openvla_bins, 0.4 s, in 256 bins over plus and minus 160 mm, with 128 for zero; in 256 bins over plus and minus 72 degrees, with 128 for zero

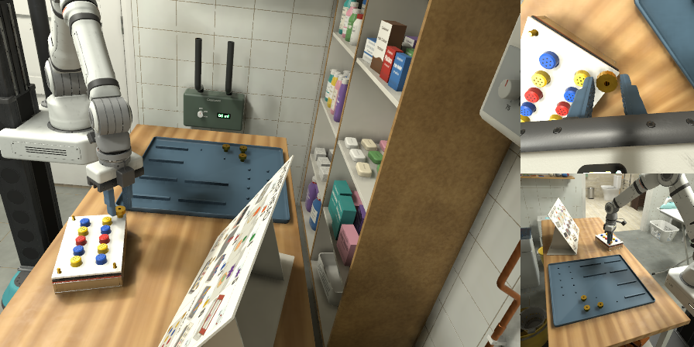R -324 76 876, -10 86 50, 61 -34 71, 31. Base. Camera 614, 10 -86 -50

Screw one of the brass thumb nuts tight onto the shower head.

128 128 128 136 57 87 72 128 128 128
